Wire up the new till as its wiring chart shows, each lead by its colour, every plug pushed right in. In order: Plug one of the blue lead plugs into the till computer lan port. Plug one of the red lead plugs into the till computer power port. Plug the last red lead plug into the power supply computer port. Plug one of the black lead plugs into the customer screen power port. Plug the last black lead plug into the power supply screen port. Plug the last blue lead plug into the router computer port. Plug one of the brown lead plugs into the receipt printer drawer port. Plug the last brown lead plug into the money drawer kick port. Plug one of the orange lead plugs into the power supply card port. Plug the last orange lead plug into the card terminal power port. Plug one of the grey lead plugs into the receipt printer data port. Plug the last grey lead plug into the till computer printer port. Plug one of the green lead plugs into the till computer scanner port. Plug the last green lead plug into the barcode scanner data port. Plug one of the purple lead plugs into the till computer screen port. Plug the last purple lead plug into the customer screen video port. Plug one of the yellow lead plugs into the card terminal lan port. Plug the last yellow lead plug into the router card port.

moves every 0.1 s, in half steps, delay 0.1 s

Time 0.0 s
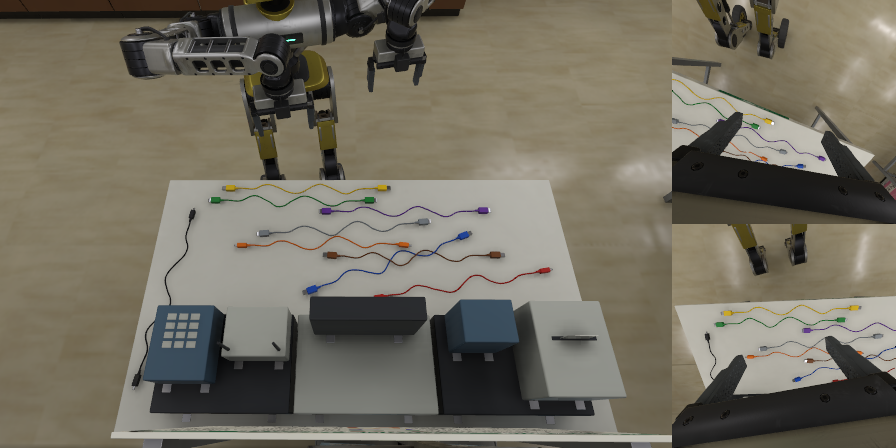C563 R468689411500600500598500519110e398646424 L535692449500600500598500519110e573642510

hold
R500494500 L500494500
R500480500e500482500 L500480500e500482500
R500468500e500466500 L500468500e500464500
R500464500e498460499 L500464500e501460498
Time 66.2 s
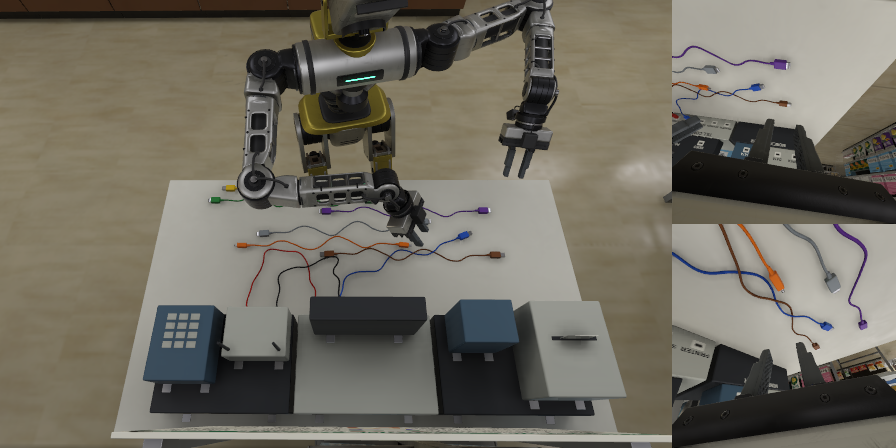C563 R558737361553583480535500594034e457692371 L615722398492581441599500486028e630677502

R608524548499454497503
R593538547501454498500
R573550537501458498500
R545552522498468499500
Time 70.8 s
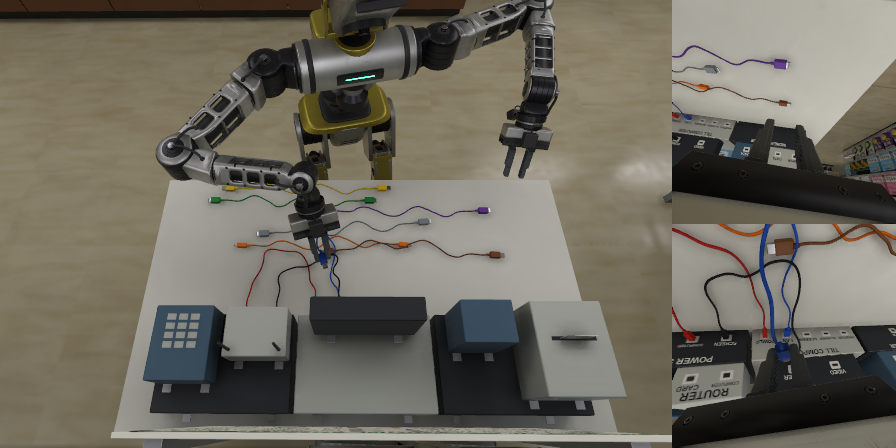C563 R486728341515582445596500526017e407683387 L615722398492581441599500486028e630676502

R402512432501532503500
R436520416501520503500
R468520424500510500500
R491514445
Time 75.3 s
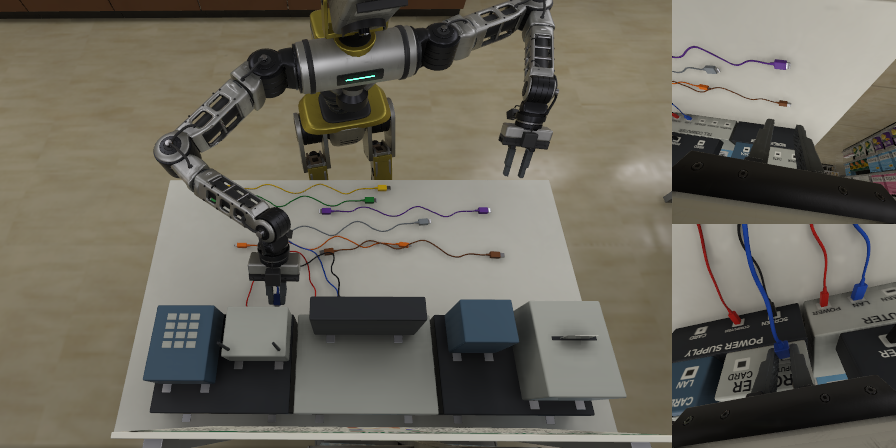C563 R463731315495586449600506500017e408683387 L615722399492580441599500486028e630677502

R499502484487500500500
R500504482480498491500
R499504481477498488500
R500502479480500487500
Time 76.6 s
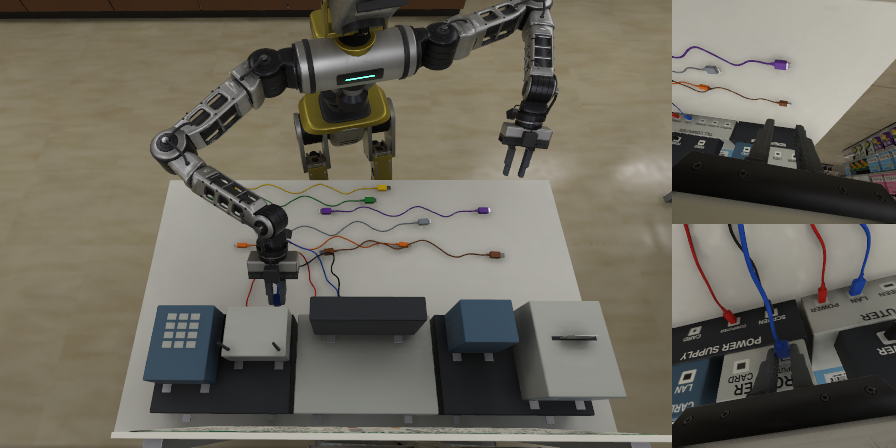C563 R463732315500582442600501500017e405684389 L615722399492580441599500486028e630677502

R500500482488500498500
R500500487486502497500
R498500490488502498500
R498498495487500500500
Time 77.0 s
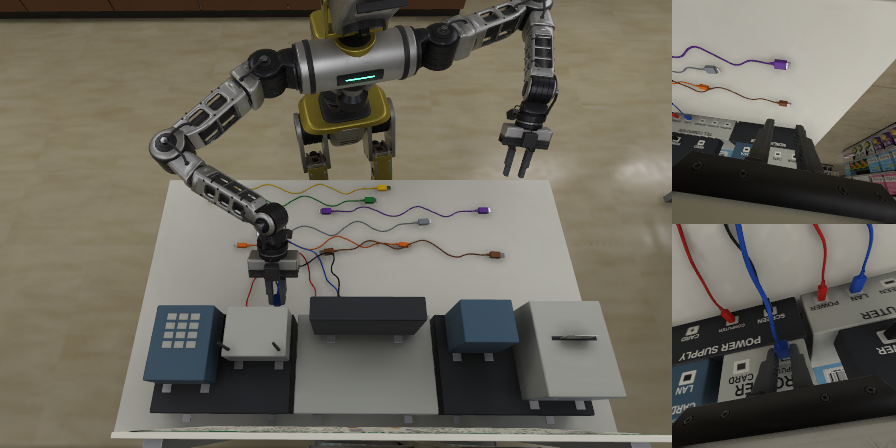C563 R463732315500578437600500500017e404684390 L615722399492581441599500486028e630677502

R499498497488500501500
R500498500489500499500
R498498499489500499500
R498500495489500499500
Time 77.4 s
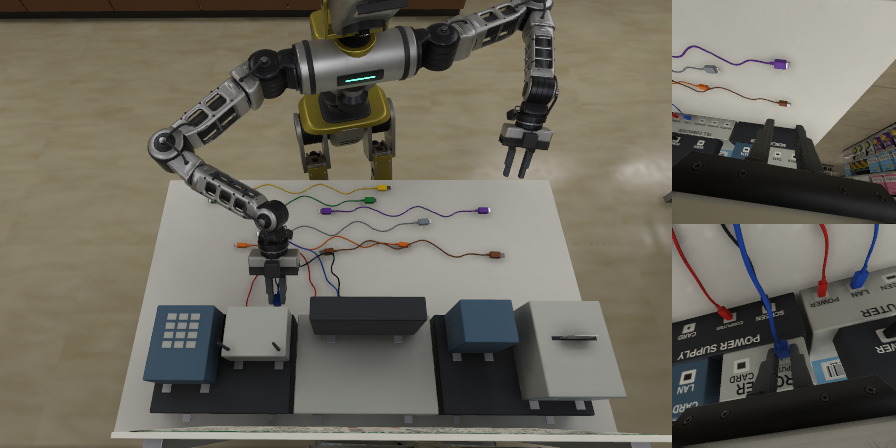C563 R463732315501572431600499500017e403685392 L615722398492581441599500486028e630677502

R501502494489500494500
R502500492494498490500
R502496492501498489500
R502494492505498491500
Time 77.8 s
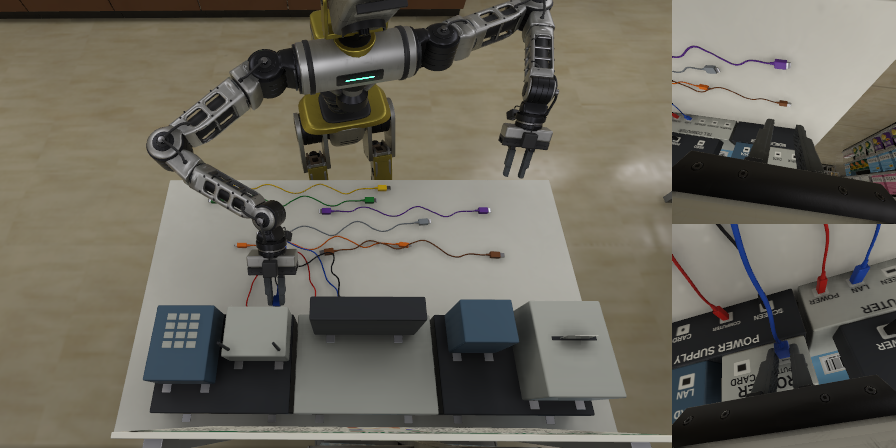C563 R463733315504569428600495501017e401687394 L615722398492581441599500486028e630677502

R503494490510500498500
R503494490515500506500
R501494489518500514500
R502494488516500517500
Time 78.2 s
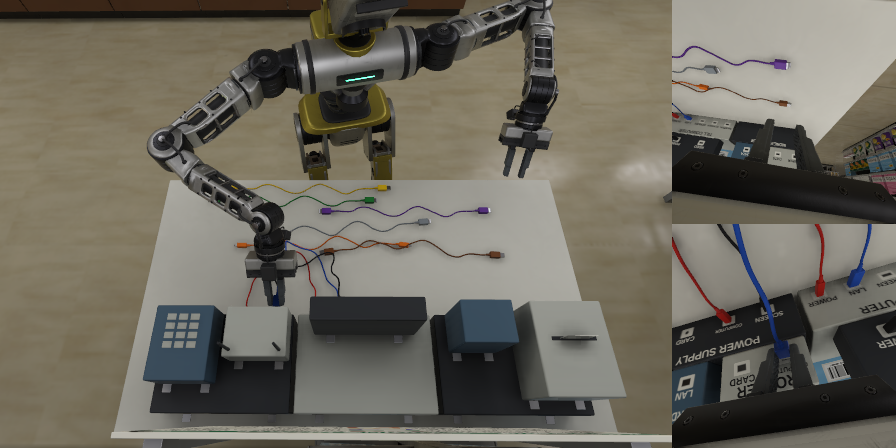C563 R463732315503577436600496500017e402685393 L615722398492581441599500486028e630677502

R503496490510500515500
R503496495505498512500
R503496495496498507500
R504498493489498503500
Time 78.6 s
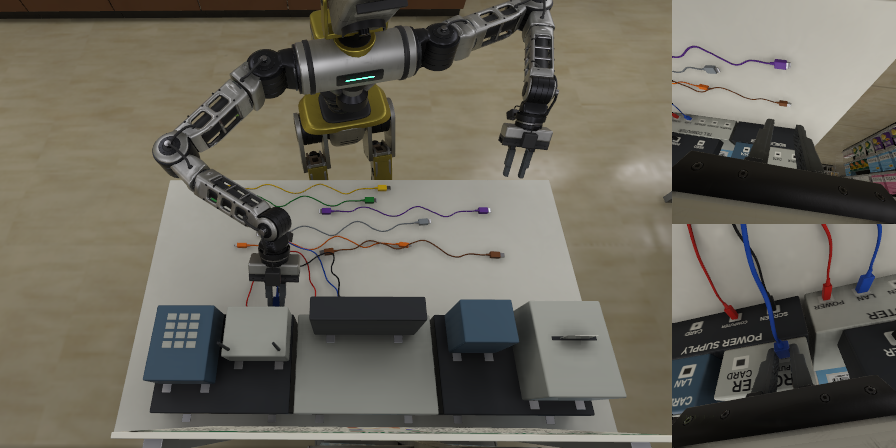C563 R463732314496581442600505499017e407684388 L615722398492581441599500486028e630677502

R502498492481498497500
R503498490479498489500
R503498490482498486500
R501496489490498490500
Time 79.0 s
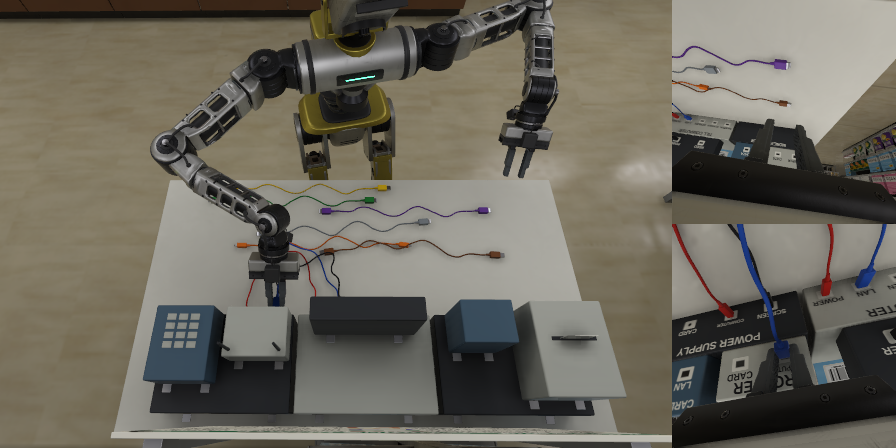C563 R463732313499574433600501500017e404686390 L615722398492581441599500486028e630677502

R502496488500500496500
R502496488504500500500e506490492
R502496488502500501500
hold
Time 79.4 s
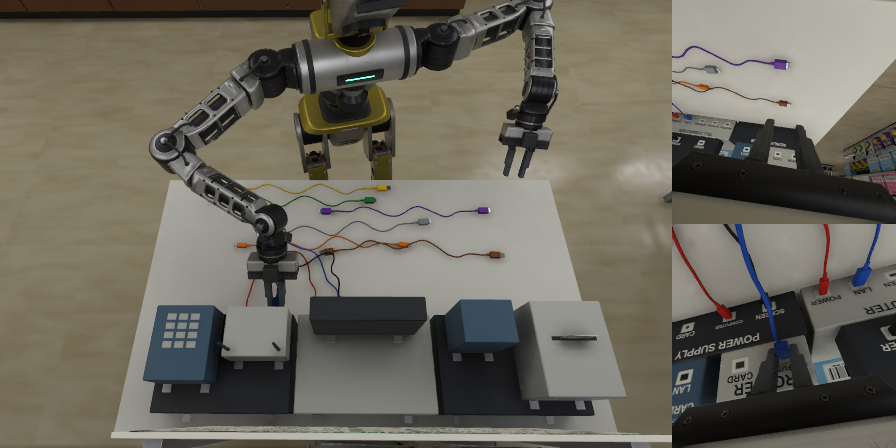C563 R463732313500575434600499500017e404685391 L615722399492580441599500486028e630677502

hold
R502496488
R502496483498498499500
R502496479500498500500
hold
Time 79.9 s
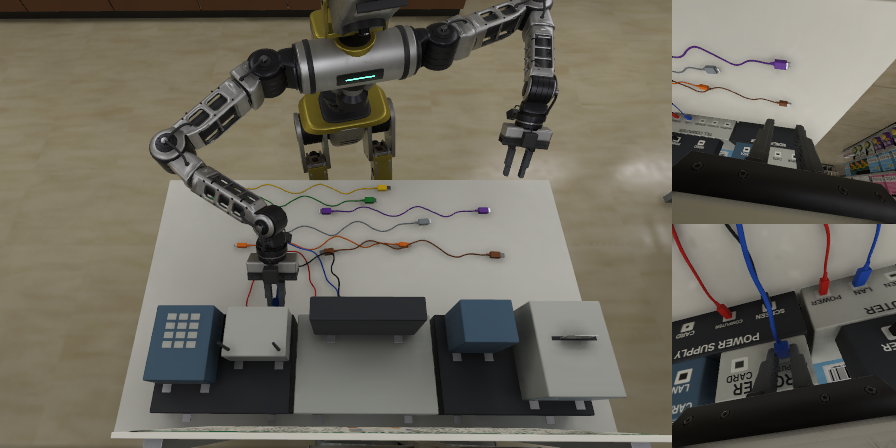C563 R463732313500576435600500500017e404685390 L615722399492580441599500486028e630677502

hold
hold
R501498494 L500510482500486500500
R499498497496500500516 L499518463502472501500
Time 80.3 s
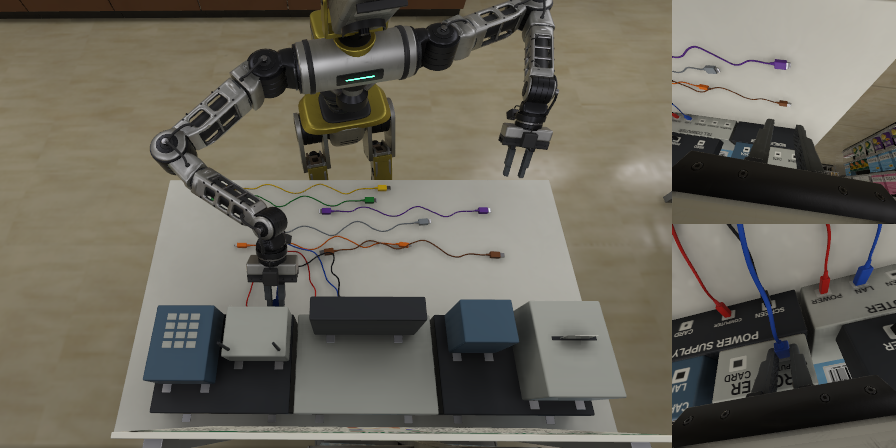C563 R463732312500577436600500500017e405684390 L615722398493581441599500487028e630677502

R500498500 L497528446502458501500
R499496502 L496534435503444499503
R499484515500498500500 L494538426500436500500
R498468533 L494536422498432499500
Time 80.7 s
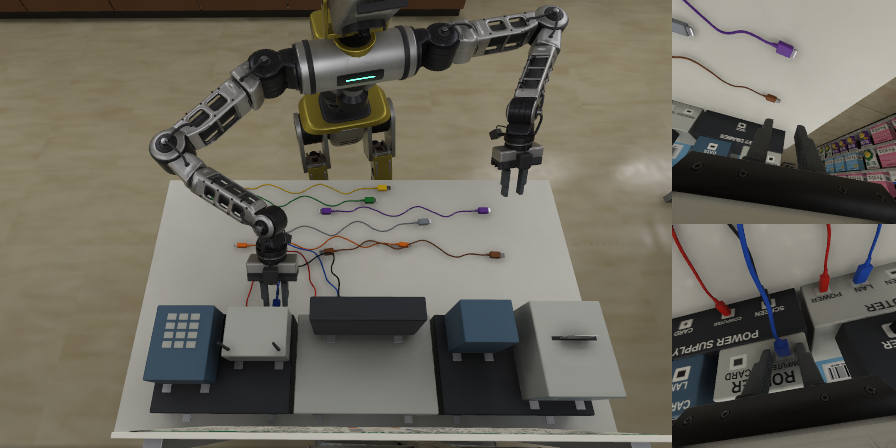C563 R463731312500575434600500500033e404685390 L615729386513582444598500522031e636677486

R501458562503488499500 L495538425500430500500
R495460586504478500500 L495540425500430500500e485522345
R471474598506470501500 L494540426500432500500e466522351
R448486599506464501500 L488534428500432500503e453522362
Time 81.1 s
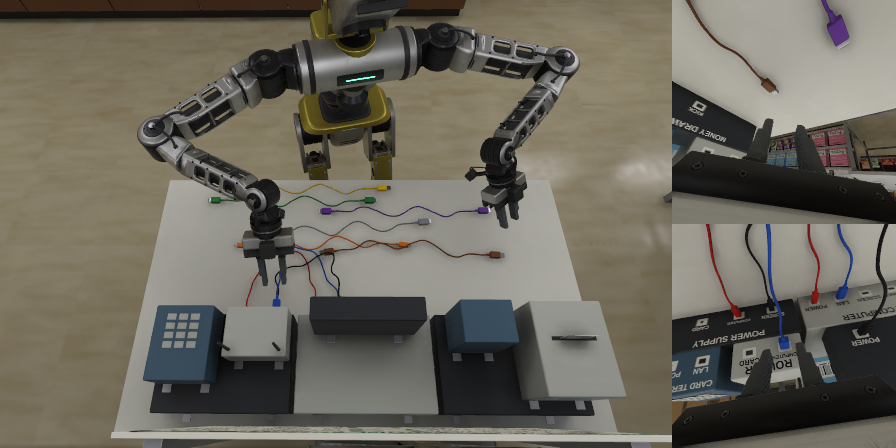C563 R462724325506576436600500509033e397681398 L614736371536582455578500562031e637682453

R431492597506462501500 L473528445499432502500e440522373
R425496594505462503500 L459522462499432502500
R428496589505464503500 L468530483500436500500
R435498581505468503500 L485544499502442501500
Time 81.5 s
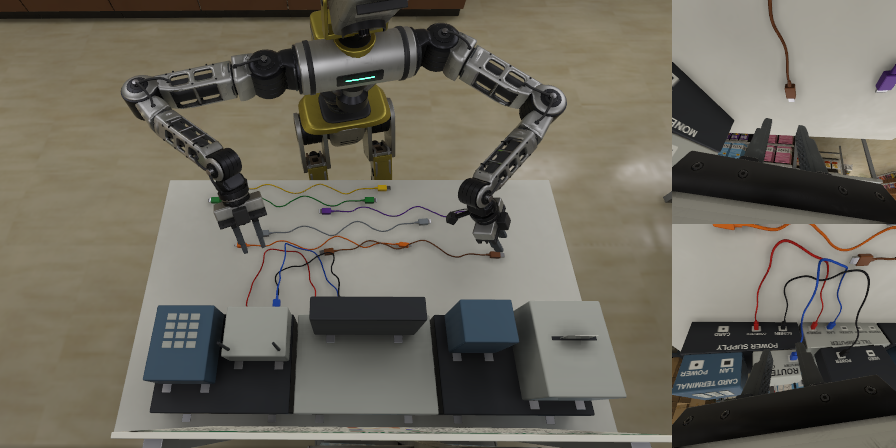C563 R449721345521579442594501535033e383677425 L608743359553582478538500593034e625686426

R449498561504474502500 L500546504499454502500
R465498540504482502500 L505538503499468502500
R483500520 L506520501500484500500
L502506501
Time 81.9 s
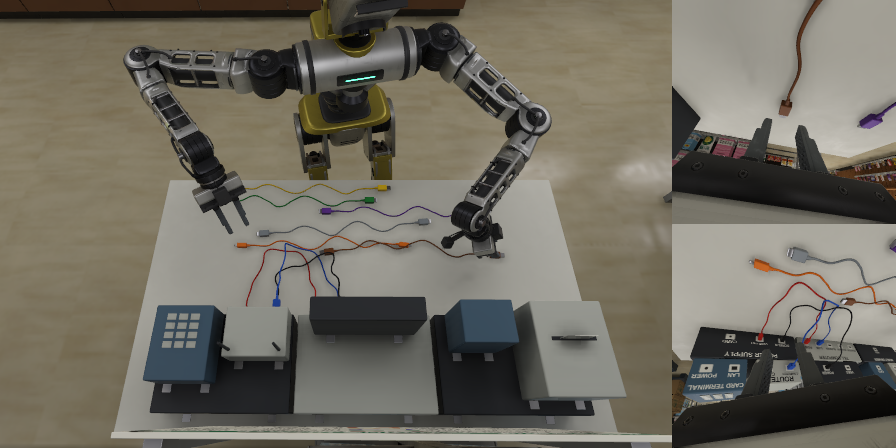C563 R437721360530581450585501553033e381674447 L607752359557582499502500600034e617693417

R499500502501500498500
hold
R498500499500500500500
L503504499
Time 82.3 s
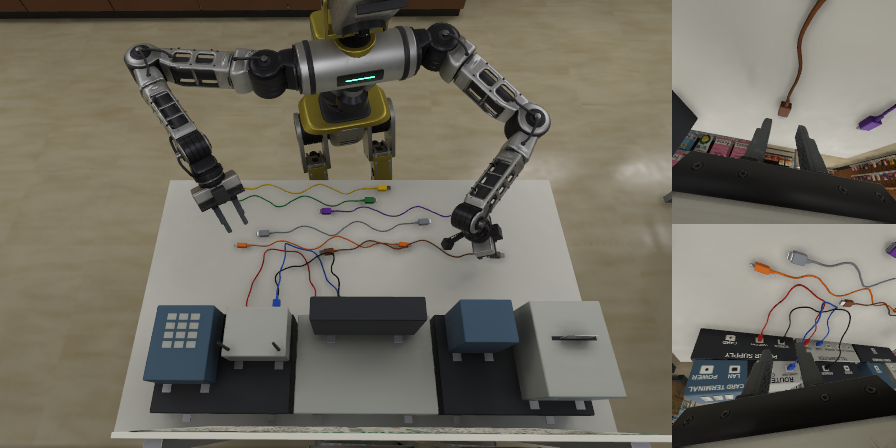C563 R437721360531581450585500553033e381674448 L607752359557582500501500600034e616693417

L510522498
L519540499500498500500
L517546498e496512500
Re498510499 L510540498
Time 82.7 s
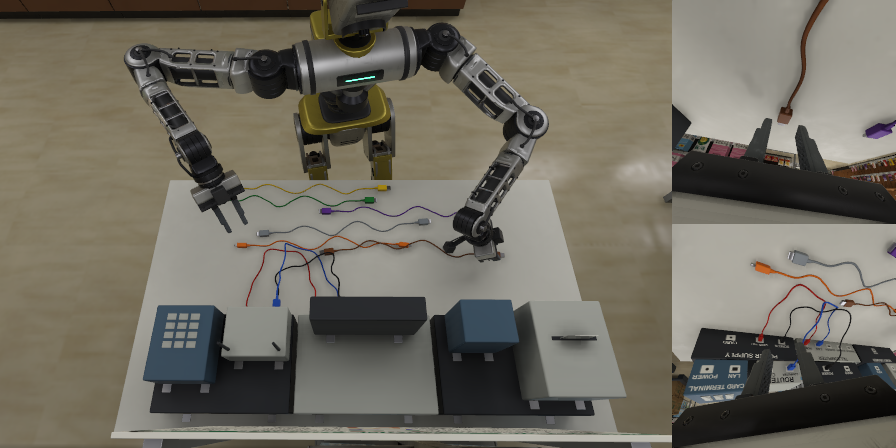C563 R437721360531581450585500553033e381674448 L610758359557582500500500600034e616695418

L505522498
L502508501
hold
L500500500500500500466
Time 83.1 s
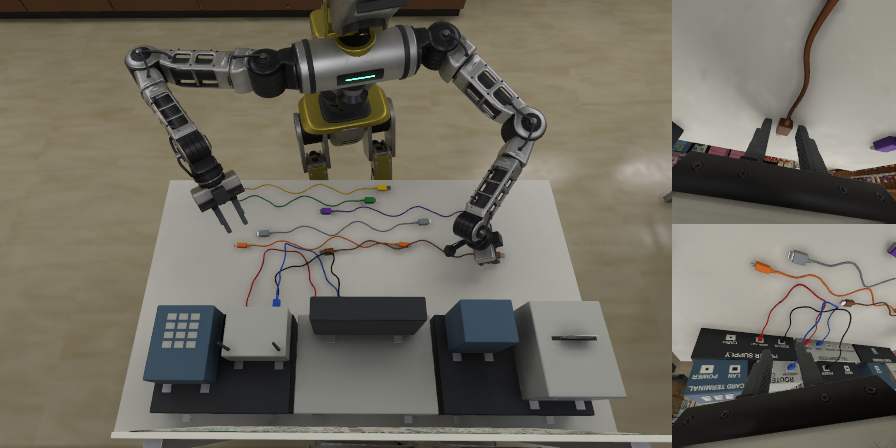C563 R437721360531581450585500553033e381675448 L611762359557582500500500600034e615696418

hold
hold
hold
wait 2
L501480498500506500500
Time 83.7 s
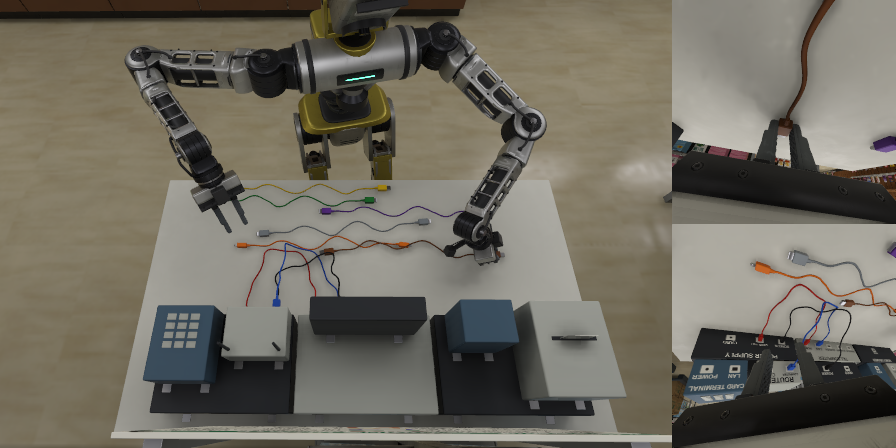C563 R437721360531581450585500553033e381675448 L611762359557582500500500600017e615696418

L503458495500514500500
L508448489500532500500
L512448482500548500500
L518452475500558500500
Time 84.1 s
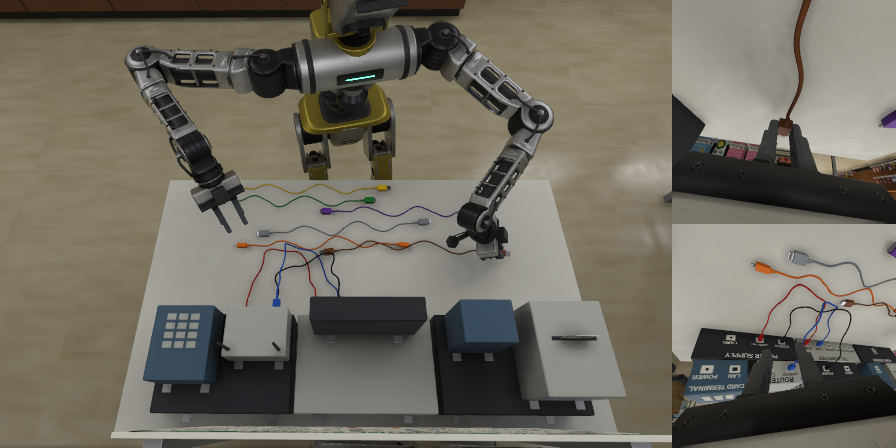C563 R437721360531581450585500553033e381675448 L612754357556582490518500598017e619693420

L521456468498562499500
L527464462498562499500
L530472460500562500500
L534474457500564500500e525478538
